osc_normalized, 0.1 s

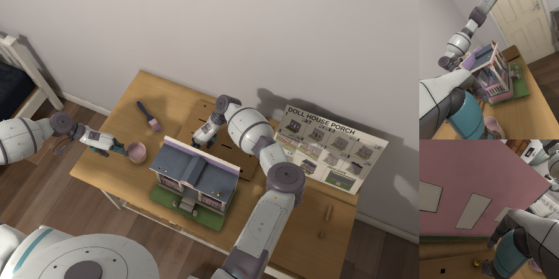R 668 25 94, -7 4 -100, -76 65 8, 14, tips 21 34 153, 23 82 155, 9 54 93. L 490 348 174, 6 -25 -97, -22 94 -26, 46, tips 21 -12 153, 21 -103 154, 9 -54 93. Base. Camera 79 -208 1441, 42 15 -89, 32 -95 0

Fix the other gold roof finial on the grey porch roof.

[0.000, 0.000, 0.000, 0.000, 0.000, 0.000, 0.77, 0.000, 0.000, 0.000, 0.000, 0.000, 0.000, 0.000, 0.000, 0.000, 0.000, 0.000, 0.000, 0.000, 0.000, 0.000, 0.23, 0.000, 0.000, 0.000, 0.000, 0.000, 0.000, 0.000, 0.000, 0.000, 0.000, 0.000, 0.000]
